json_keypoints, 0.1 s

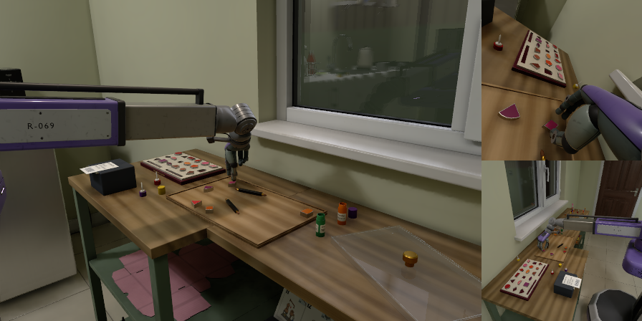R 743 228 47, 1 4 -100, 27 96 4, 27, tips 15 27 122, 24 69 123, 6 68 123, -8 31 78, -18 32 71. Base. Camera 307 -787 429, 40 87 -29, 90 -43 -3
{"arm": {"points": [741.6, 223.4, 166.6, 736.4, 205.4, 45.8, 749.3, 250.4, 47.6], "thumb": [15.2, 26.6, 122.0], "index": [23.8, 68.6, 122.8], "middle": [6.3, 68.3, 123.1], "ring": [-8.3, 31.3, 78.1], "little": [-18.1, 32.0, 70.6]}, "base": [0.0, 0.0, 0.000]}

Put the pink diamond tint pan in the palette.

{"arm": {"points": [741.4, 223.6, 164.6, 736.3, 205.6, 43.7, 749.2, 250.6, 45.6], "thumb": [15.0, 26.8, 122.3], "index": [23.0, 68.6, 123.3], "middle": [6.3, 68.2, 123.1], "ring": [-8.3, 31.2, 77.1], "little": [-17.8, 32.4, 71.3]}}
